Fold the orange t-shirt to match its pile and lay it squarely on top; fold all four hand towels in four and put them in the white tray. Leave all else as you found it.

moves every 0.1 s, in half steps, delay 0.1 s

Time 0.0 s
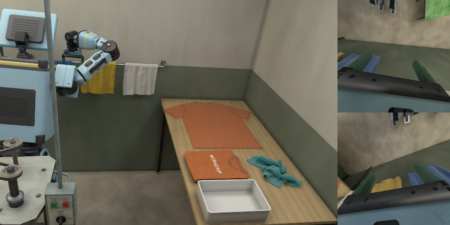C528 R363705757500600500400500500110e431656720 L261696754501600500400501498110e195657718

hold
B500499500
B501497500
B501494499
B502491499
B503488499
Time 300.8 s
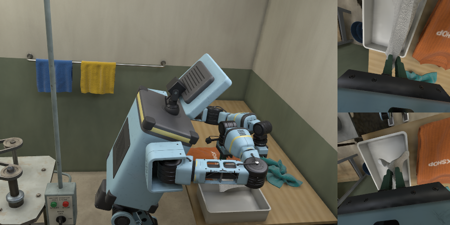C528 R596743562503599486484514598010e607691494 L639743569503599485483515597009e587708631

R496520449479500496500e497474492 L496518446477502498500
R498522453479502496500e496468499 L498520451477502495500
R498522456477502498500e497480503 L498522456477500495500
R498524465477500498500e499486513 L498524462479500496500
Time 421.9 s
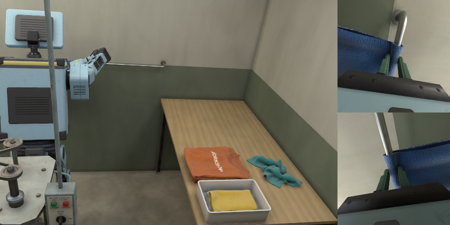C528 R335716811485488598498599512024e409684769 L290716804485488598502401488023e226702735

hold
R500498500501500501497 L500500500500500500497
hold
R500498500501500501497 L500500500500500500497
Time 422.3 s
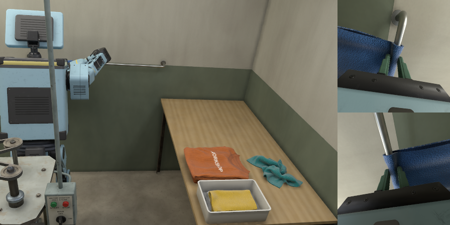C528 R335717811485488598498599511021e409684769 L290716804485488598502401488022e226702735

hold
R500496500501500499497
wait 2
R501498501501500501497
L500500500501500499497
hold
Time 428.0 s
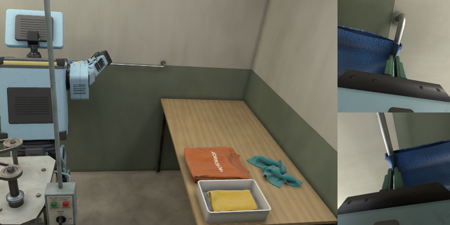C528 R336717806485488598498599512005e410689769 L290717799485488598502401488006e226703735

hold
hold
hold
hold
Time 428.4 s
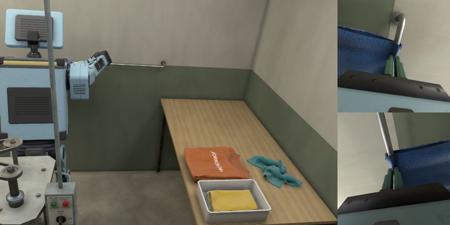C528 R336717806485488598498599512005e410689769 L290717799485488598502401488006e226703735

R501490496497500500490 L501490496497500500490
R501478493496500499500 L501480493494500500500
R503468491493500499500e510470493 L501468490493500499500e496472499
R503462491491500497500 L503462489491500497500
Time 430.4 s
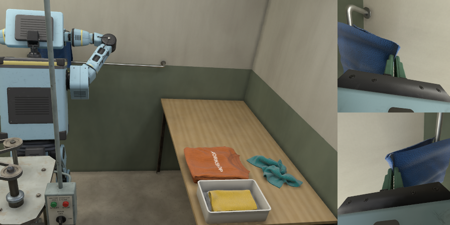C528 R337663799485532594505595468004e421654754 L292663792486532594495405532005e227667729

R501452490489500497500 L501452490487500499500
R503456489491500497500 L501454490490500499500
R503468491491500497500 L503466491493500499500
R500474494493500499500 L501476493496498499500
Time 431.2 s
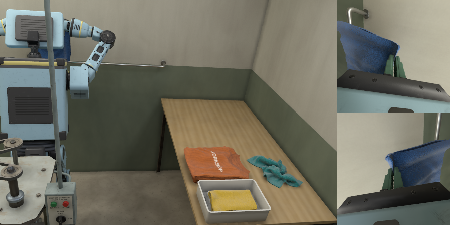C528 R337652797486541590507591460004e420649751 L292652790486540590493408540005e231660728

hold
hold
hold
hold
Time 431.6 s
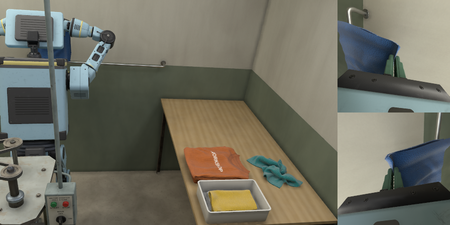C528 R337652797486541590506591460004e420649751 L292652790486540590493408540005e231660728

hold
hold
hold
hold
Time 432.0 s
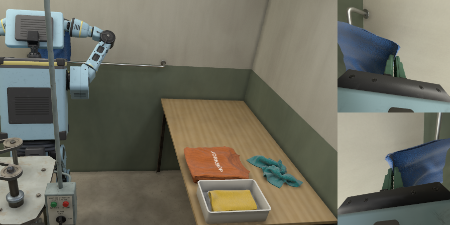C528 R337652797486541590506591460004e420649751 L292652790486540590493408540005e231660728

hold
hold
hold
hold
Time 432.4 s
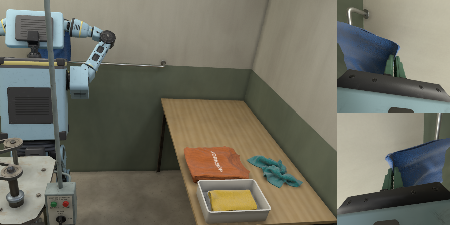C528 R337652797486541590506591460004e420649751 L292652790486540590493408540005e231660728

hold
hold
hold
hold
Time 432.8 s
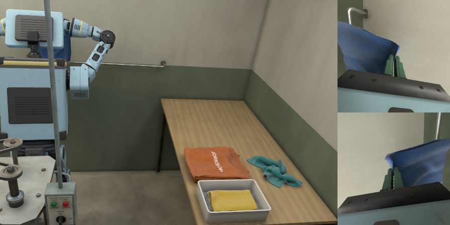C528 R337652797486541590506591460004e420649751 L292652790486540590493408540005e231660728

hold
hold
hold
hold
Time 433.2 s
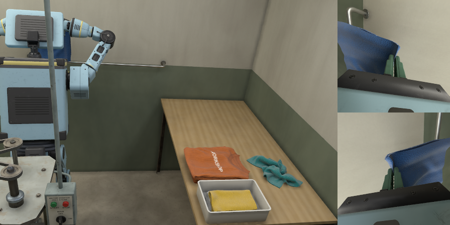C528 R337652797486541590506591460004e420649751 L292652790486540590493408540005e231660728

hold
hold
hold
hold
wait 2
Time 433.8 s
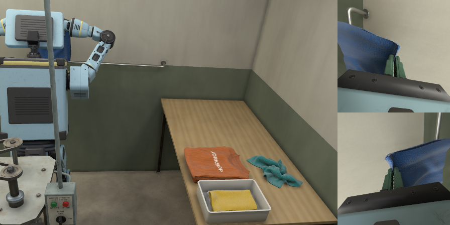C528 R337652797486541590506591460004e420649751 L292652790486540590493408540005e231660728

hold
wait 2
B500498500
B500495500
B500492500
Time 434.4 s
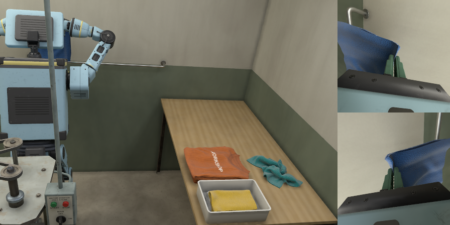C528 R338652797486541590507591460004e421649751 L293652790486540590493408540005e232660728

B500488499
L503500500499500501500 B500484499
B500481499
B500478500
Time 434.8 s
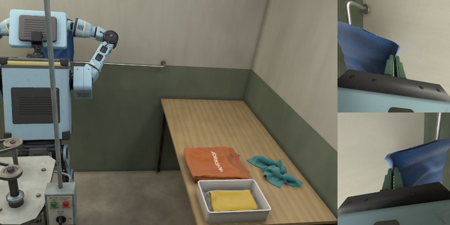C528 R345652798486541590506591460004e427649752 L300652791486541590494409540005e238660730

B500475499
L500500500 B500472499
B500469499
B500467499
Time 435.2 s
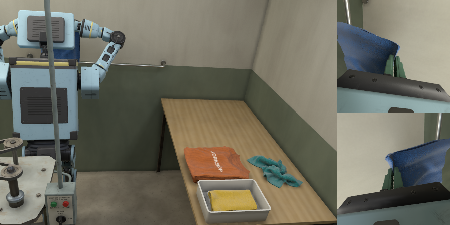C528 R357652801486541590506591460004e439649754 L311652794486541590494409540005e250660732

B500465499
B500464499
B500463498
B500462498
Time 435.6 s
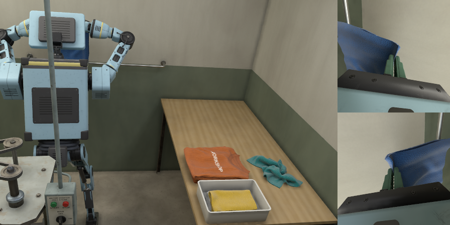C528 R373652804487541590506591460004e454649757 L327652797486541590494409540005e266660736

B500461499
B500461499
B500461499
R500500500 B500462498
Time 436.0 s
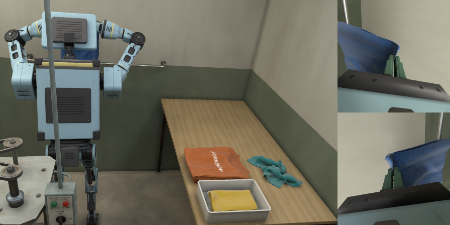C528 R390652807487541590506591460004e471649760 L344652801487541590494409540005e282660739

B500463498
B500464499
B500466499
B500468499
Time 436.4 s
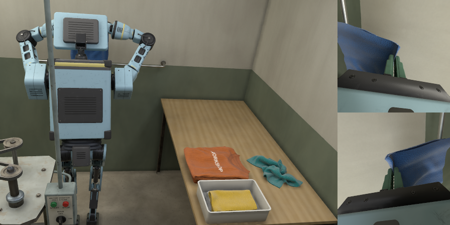C528 R406652810487541590506591460004e487649763 L360652804487541590495409540005e298660743

B500470499
B500473499
B500476499
B501479499
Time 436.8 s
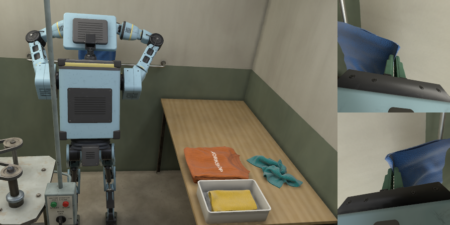C528 R418652812488541590506591460004e499649765 L373652806487541591495409540005e310660746

B501482499
B500485500
B500489500
B500493500
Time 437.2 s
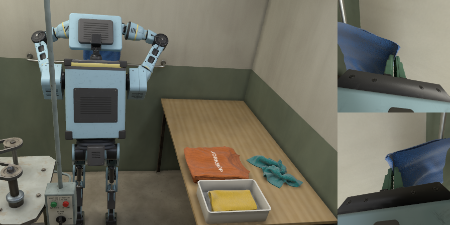C528 R425652814488541590506591460004e506649766 L379652808487541591495409540005e317660747

hold
B500499498
B502498493
B503497486
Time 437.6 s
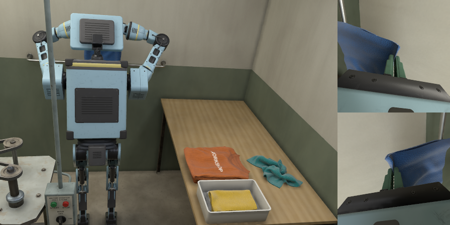C528 R426652814489541591505591460004e507649766 L381652808488540591495409540005e318660748

B505496479
B507494472
B509492465
B510491459
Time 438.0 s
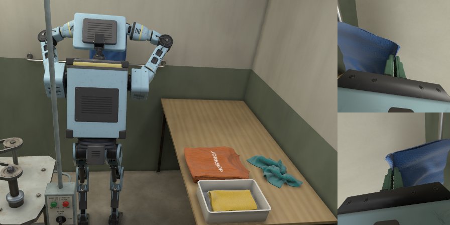C528 R439652816496541591502591459004e516649761 L393652814496541591498409541005e326660759

B511491454
B512490449
B513488443
B515486438
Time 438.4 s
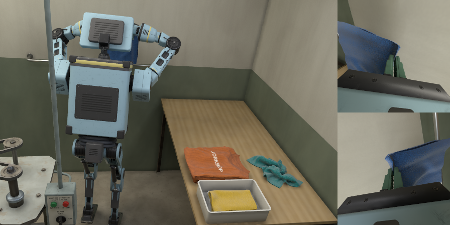C528 R463652817510541591496591460004e530649751 L417652822510541591504409540005e342660778

B516486434
B517485430
B517484426
L500498497500502500500 B518483423
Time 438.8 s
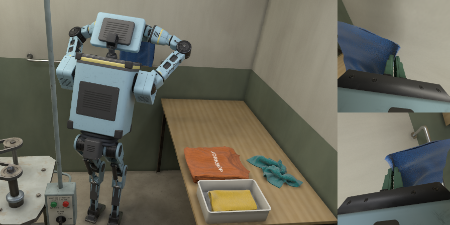C528 R495652812529541587488591461004e548649734 L452652827528541587513409539005e370660800

B519483420
B519482418
L501502501 B519482416
B520482415
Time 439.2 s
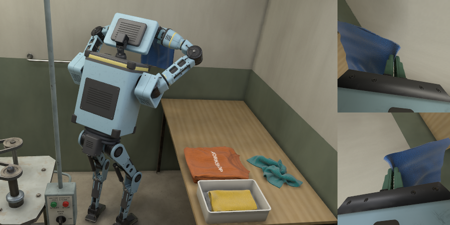C528 R532652798549541577478591465004e563649709 L493652823549541577522409534005e406660817

B520482415
B520482416
B519482416
B519482417
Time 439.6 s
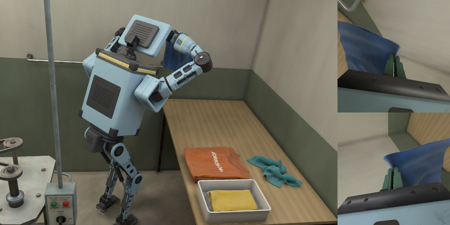C528 R564652775567541562470591472004e572649681 L533653809567541562530409528005e447660825

B519482418
B519483421
B518483424
B517484427
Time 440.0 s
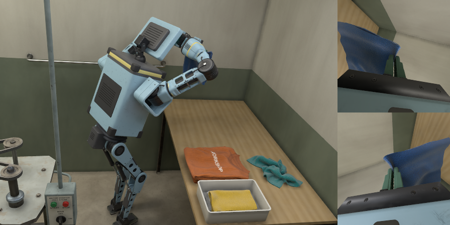C528 R588652746580541544464591480004e573649653 L566653786580541544536409520005e487660822

B516485430
B515486435
B515487440
B514489445
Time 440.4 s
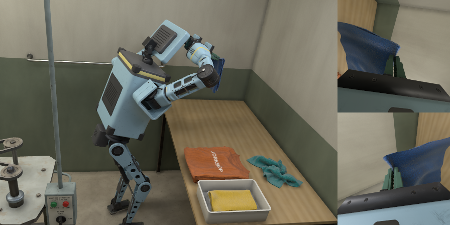C528 R603652718587541528461591487004e570649630 L589652762587541527539409512005e518660813

B512490450
B510491455
B509492461
L497498500 B508493468
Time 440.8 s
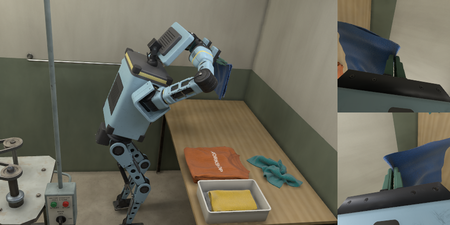C528 R609652697590541515460591493004e564649615 L601652743590541515540409507005e539660803

B506495474
B505496481
B503498488
B501499495
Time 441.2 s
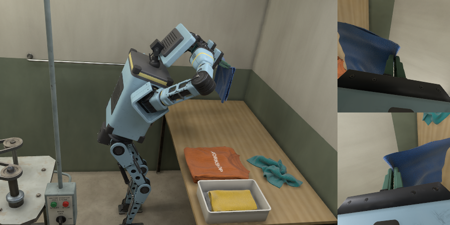C528 R611652688591541510459591495004e561649608 L606652734591541509541409504005e547660798

hold
hold
hold
hold
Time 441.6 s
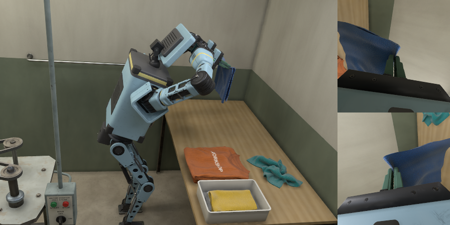C528 R611652688591541510459591495004e561649608 L606652734591541509541409504005e547660798

hold
hold
hold
hold
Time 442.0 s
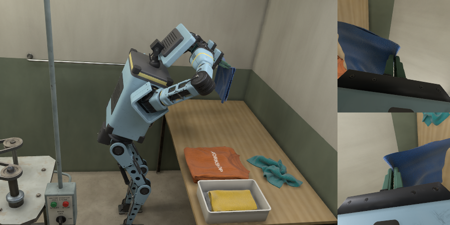C528 R611652688591541510459591495004e561649608 L606652734591541509541409504005e548660798

R507512504 L506512503
R514528508500500503500 L513526507500500503500
R521542512 L521540512
R527548515500498506500 L524548515499500504500
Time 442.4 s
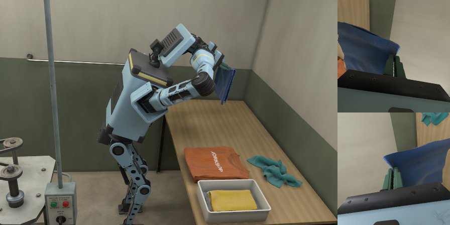C528 R614657689590542509458591495004e563651609 L609657735590542509542409504005e548663800

R530558518500498506500 L526560517499500507500
R531564519500498506500 L527566518499498507500
R531568519499498507500e520524511 L529568519500498506500
R530568518499498507500 L527566518500498506500
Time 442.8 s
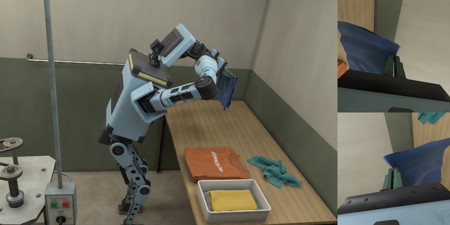C528 R621671693588546510454589494004e568657612 L615671739588546510546411506005e550672803

R527566518499498507500 L524566518499498507500
R526566517499498507500 L523566517499500507500
R524562515500498506500 L520564514499500507500e499528516
R520562514502500507500 L517562514499498507500
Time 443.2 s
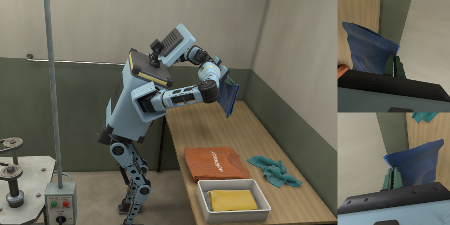C528 R627685697586550511450587492004e573664614 L620685742586550510550414507005e551679806

R519560512500500508500 L516558515499498507500
R519556512499498507500e513520510 L516558512499500507500
R516556512499498507500 L516556512499498507500
R514556511499498507500 L513554512499498507500
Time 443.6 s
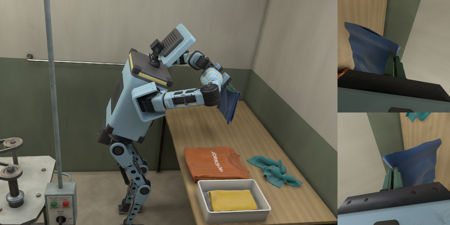C528 R631698700583555512446584492004e576669617 L623698745583554511554416508005e551686808

R513554510499498507500 L509554511500498508500
R510552510499498507500 L507552510
R509548508499498507500 L509550508499500507500
R507548507500498506500 L506548508499498507500
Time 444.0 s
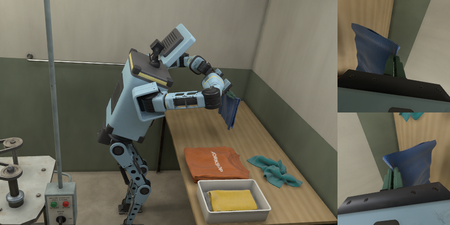C528 R633709702580559512442581490004e578675619 L626709748580559512558419509005e551691810

R506546506500498506500e506516506 L504546507499498507500
R506546506499498507500 L504546507499498507500
R504544504499498507500 L503544506499498507500
R503544503499498507500 L501542504499500507500e499512501
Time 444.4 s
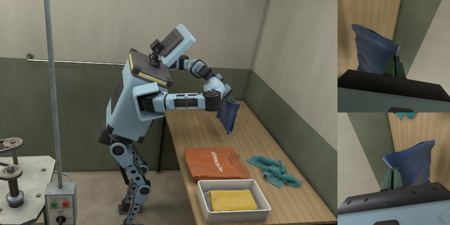C528 R635719703577562513439578489004e579679620 L626719749577563513562422511005e551696810

R503540503499498507500 L501540504499500507500
R500538503499500507500 L500538506499498507500
R499538501499500507500 L499540504499498507500
R497536500500498506500 L497536503500498506500
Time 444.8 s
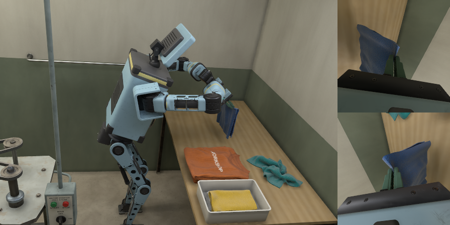C528 R635728703574566513435575488004e581683621 L627728750574567513566425512005e550699810

R494534497500498506500 L493532502499500504500
R490532496500500506500 L490532499499500504500
R487528496499500504500 L484530499500500506500
R483528495499500504500 L482528499500500506500
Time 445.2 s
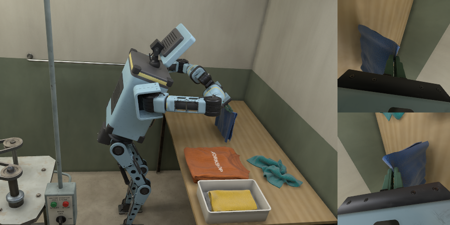C528 R633735703571569513432573487004e581686620 L625735750571569513568427512005e550703811

R480526495499500504500e500504497 L479528499499500504500
R480526495499500504500 L479528496499500504500
R479524496 L480526498
R479528493 L480526498
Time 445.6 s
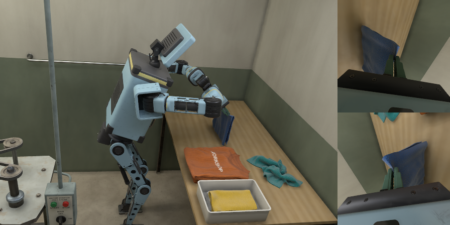C528 R629741702570571513431571487004e581688620 L620741750570571512570429512005e549706812

R477528495 L479526496
R479526496 L477524495e497506503
R486514497 L486516497
hold
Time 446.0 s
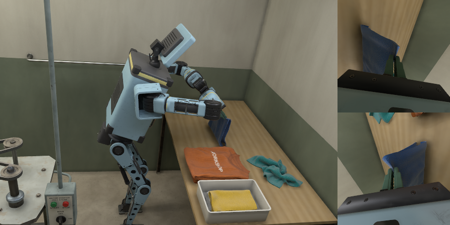C528 R625746701570571513431571487004e581691619 L616746749570570512569429512005e548707812

hold
hold
hold
R490510499 L489512497
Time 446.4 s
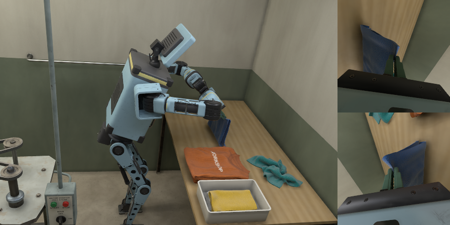C528 R625746701570571513431571487004e581691619 L616746749570571512570429512005e548707812

R479522496 L476522496
R472528495 L470528496
R470526493 L472526495
R470526493 L472526495
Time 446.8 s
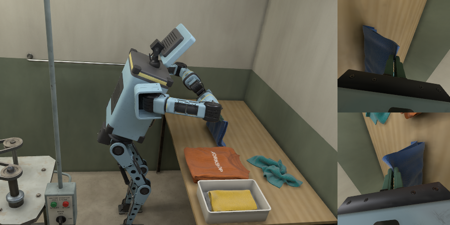C528 R619751700570571513431571487004e581694618 L611751748570570512569429512005e547711813

R470526493e500508500 L472526495
R472526495 L470526496
R472524495 L469526495
R470526493500502503500 L470526493499500501500
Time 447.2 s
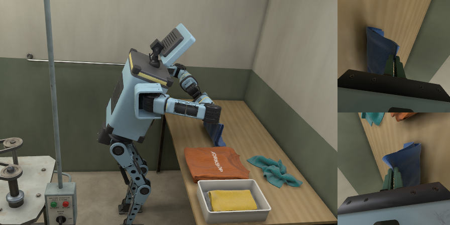C528 R613757699570571512431571486004e581697618 L604757747570570513569429512005e546715814

R472526495 L472526495
R473526493500500500500 L472526495
R472526495 L473526496
R473526493 L472526495
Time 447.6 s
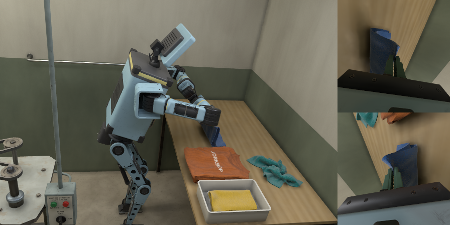C528 R607762697570571512431571487004e581701618 L598762746570571512570429513005e545719814

R472524495 L472526495e497512497
R472524495 L472526495e497512497
R470524493500500500500 L472524495e497516497
R470526493 L470526496500500500500e496520496
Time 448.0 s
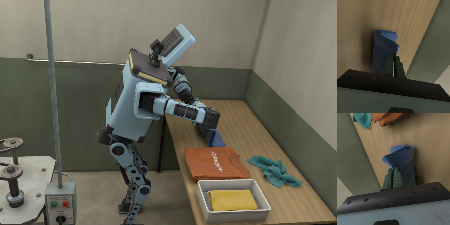C528 R601768696570571512431571487004e581705619 L592768745570571512569429512005e544722813

R472526495 L472526495e496520496
R472524495 L472524495e494518494
R473524493501500499500 L472524495500500500500e494518494
R473524493 L472524495e494520494
